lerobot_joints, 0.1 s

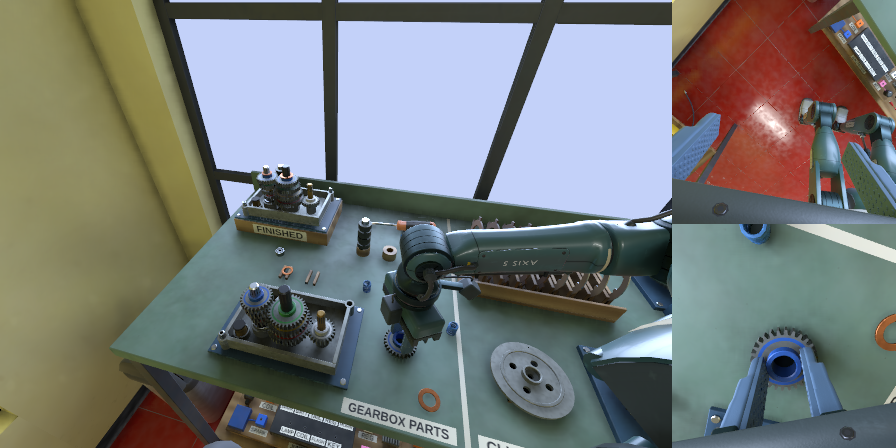R joints 68 64 -88 129 -109 82 -20, 334 -237 22, 1 0 -100, -100 8 -1, 29. L joints 138 82 -111 120 110 -110 40, 320 368 270, -1 0 -100, 0 -100 0, 110. Torso joints 375. Base. Head -20 38. Camera 110 -30 496, 74 -27 -61, -34 -94 0
{"right_j1.pos": 68.3, "right_j2.pos": 64.3, "right_j3.pos": -87.6, "right_j4.pos": 128.8, "right_j5.pos": -108.6, "right_j6.pos": 82.4, "right_j7.pos": -20.1, "right_grip.pos": 27, "left_j1.pos": 138.4, "left_j2.pos": 82.4, "left_j3.pos": -111.2, "left_j4.pos": 120.3, "left_j5.pos": 109.7, "left_j6.pos": -110.1, "left_j7.pos": 40.2, "left_grip.pos": 100, "t1.pos": 375.3, "forward.pos": 0.0, "left.pos": 0.0, "turn_left.pos": 0.0, "pan.pos": -20.1, "tilt.pos": 37.7}

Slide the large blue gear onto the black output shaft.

{"right_j1.pos": 69.5, "right_j2.pos": 64.4, "right_j3.pos": -87.8, "right_j4.pos": 129.2, "right_j5.pos": -107.7, "right_j6.pos": 82.8, "right_j7.pos": -20.0, "right_grip.pos": 0, "left_j1.pos": 138.3, "left_j2.pos": 82.4, "left_j3.pos": -111.2, "left_j4.pos": 120.3, "left_j5.pos": 109.7, "left_j6.pos": -110.1, "left_j7.pos": 40.2, "left_grip.pos": 100, "t1.pos": 375.4, "forward.pos": -0.1, "left.pos": 0.1, "turn_left.pos": 0.0, "pan.pos": -20.0, "tilt.pos": 37.7}
